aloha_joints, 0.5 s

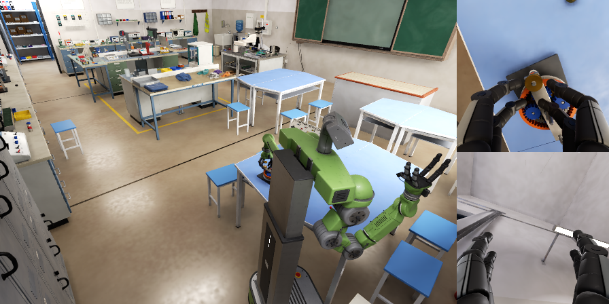R joints 5 -26 66 105 -4 46 -9, 324 -238 693, -9 -8 99, -99 -8 -9, 126, tips 18 -74 147, 18 74 147, -18 74 147, -18 -74 147. L joints 95 8 69 27 132 131 -140, 41 698 89, 0 0 -100, 100 3 0, 40, tips 20 29 146, 18 -27 146, -18 -18 146, -18 17 146. Torso joints 644. Base. Camera -598 -882 1233, 18 84 -51, 98 -20 0
[1.650, 0.145, 1.196, 0.477, 2.310, 2.289, -2.448, 0.32, 0.020, 0.029, 0.146, 0.018, -0.027, 0.146, -0.018, -0.018, 0.146, -0.018, 0.017, 0.146, 0.080, -0.448, 1.146, 1.838, -0.065, 0.802, -0.162, 1.00, 0.018, -0.074, 0.147, 0.018, 0.074, 0.147, -0.018, 0.074, 0.147, -0.018, -0.074, 0.147, 0.644, 0.000, 0.000, 0.000]

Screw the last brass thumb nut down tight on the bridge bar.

[1.649, 0.144, 1.195, 0.478, 2.311, 2.288, -2.447, 0.32, 0.018, 0.028, 0.146, 0.018, -0.028, 0.147, -0.018, -0.028, 0.146, -0.018, 0.027, 0.147, 0.080, -0.447, 1.147, 1.838, -0.065, 0.802, -0.162, 1.00, 0.018, -0.074, 0.147, 0.018, 0.074, 0.147, -0.018, 0.074, 0.147, -0.018, -0.074, 0.147, 0.644, 0.000, 0.000, 0.000]
